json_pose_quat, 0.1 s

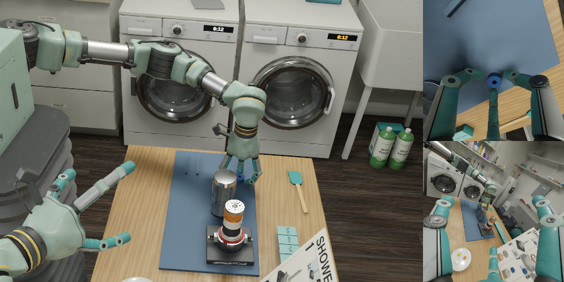R 384 -226 344, 43 90 -12, 90 -43 1, 142, tips 0 -82 147, 71 41 147, -71 41 147. L 609 246 24, 0 0 -100, 1 100 0, 42, tips 0 29 146, 25 -14 147, -25 -14 146. Camera 582 -799 899, -5 81 -59, 99 11 7
{"right": {"position": [0.384, -0.226, 0.344], "rotation": [0.352, -0.632, -0.401, -0.562], "gripper": 0.142, "thumb": [0.000, -0.082, 0.147], "index": [0.071, 0.041, 0.147], "middle": [-0.071, 0.041, 0.147]}, "left": {"position": [0.609, 0.246, 0.024], "rotation": [0.001, 0.004, 1.000, -0.001], "gripper": 0.042, "thumb": [0.000, 0.029, 0.146], "index": [0.025, -0.014, 0.147], "middle": [-0.025, -0.014, 0.146]}}

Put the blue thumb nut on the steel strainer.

{"right": {"position": [0.385, -0.226, 0.344]}, "left": {"rotation": [0.002, 0.004, 1.000, 0.000], "gripper": 0.020, "thumb": [0.000, 0.017, 0.146], "index": [0.014, -0.008, 0.147], "middle": [-0.015, -0.009, 0.146]}}
